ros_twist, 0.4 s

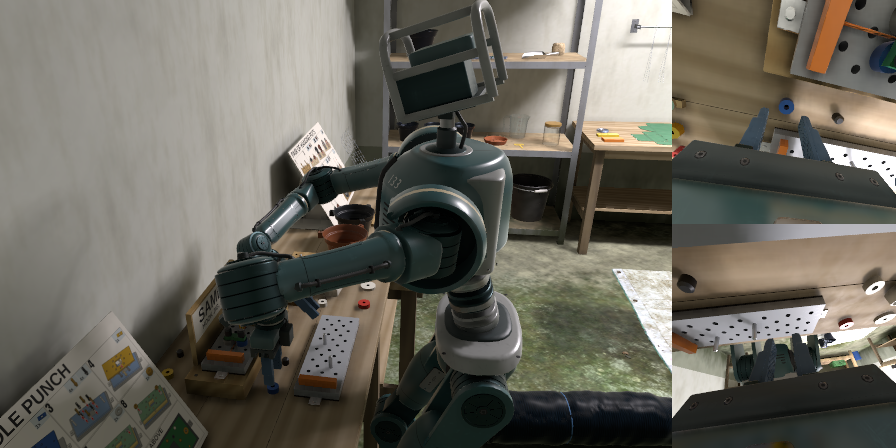R 315 -23 83, -60 -10 -79, 17 -99 -1, 24. L 358 174 54, 0 1 -100, -1 -100 -1, 43. Base. Camera 50 1036 781, 17 -90 -40, -98 -18 -2

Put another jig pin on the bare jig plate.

right_twist: {linear: {x: 0.113, y: -0.243, z: -0.004}, angular: {x: 0.10, y: -0.62, z: 0.00}}
right_gripper: {position: 0.024}
left_twist: {linear: {x: 0.003, y: -0.006, z: -0.037}, angular: {x: -0.01, y: 0.01, z: 0.01}}
left_gripper: {position: 0.043}
cmd_vel: {linear: {x: 0.000, y: 0.000}, angular: {z: 0.000}}
